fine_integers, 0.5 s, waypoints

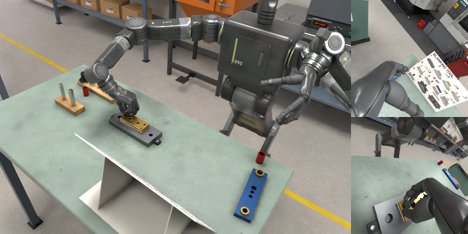R 444 -336 68, 0 1 -100, -62 78 0, 17, tips 15 30 125, 24 61 126, 6 62 126, -10 40 66, -22 39 59. L 405 215 370, 57 -68 -47, -55 -73 40, 96, tips 15 12 123, 21 -106 124, 4 -106 125, -13 -107 122, -28 -104 102. Base. Camera 1087 369 816, -63 -45 -63, -61 79 5
44384,-33553,6778,-10317,29635,88,1651,1458,3016,12496,2449,6093,12631,643,6241,12603,-982,4050,6559,-2151,3917,5936,40538,21479,36961,22046,-4582,10603,9600,1503,1198,12309,2111,-10564,12424,400,-10618,12530,-1255,-10691,12154,-2815,-10436,10223,0,0,0

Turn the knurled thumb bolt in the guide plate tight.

44364,-33614,6693,-239,31413,40,0,1731,5201,11670,2197,5053,12177,550,5240,12055,-979,4049,6087,-2049,4020,5473,40441,21452,36959,22041,-4593,10624,9600,1500,1194,12310,2111,-10563,12425,400,-10616,12531,-1257,-10692,12153,-2816,-10436,10223,-4,-5,0
